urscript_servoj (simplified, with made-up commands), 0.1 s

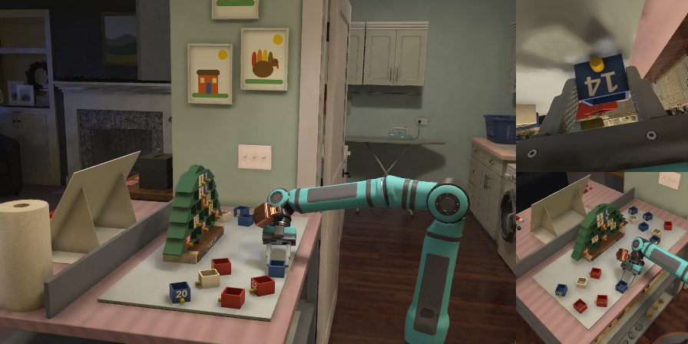R joints 7 -11 114 42 94 -113, 498 99 41, -16 69 -71, -98 -22 0, 50. Base. Camera 71 1576 638, 31 -93 -19, -95 -32 2
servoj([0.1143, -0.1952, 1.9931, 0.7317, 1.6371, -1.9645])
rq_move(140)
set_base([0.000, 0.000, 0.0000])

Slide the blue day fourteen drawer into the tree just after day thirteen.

servoj([0.1172, -0.1990, 1.9921, 0.7357, 1.6332, -1.9549])
rq_move(153)
